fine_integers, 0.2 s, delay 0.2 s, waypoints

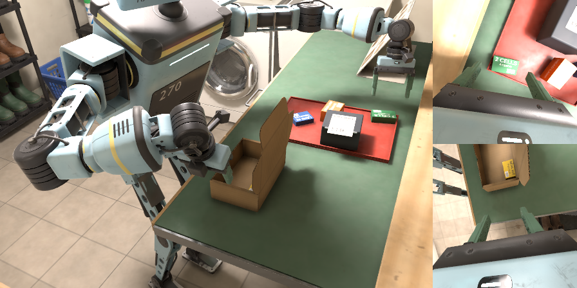R 451 -262 1036, -10 41 -91, 97 22 0, 65. L 600 502 943, 11 -24 -96, -90 -43 0, 96. Base. Camera 942 -813 1662, -53 61 -59, 78 63 -5
45148,-26200,103638,-17300,-21712,-3766,6477,60030,50227,94276,25202,-15818,3374,9643,0,0,0

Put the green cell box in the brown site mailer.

45154,-26146,103660,-17351,-21741,-3706,6477,59819,50152,92577,25211,-15816,3363,9643,-72,-52,-1
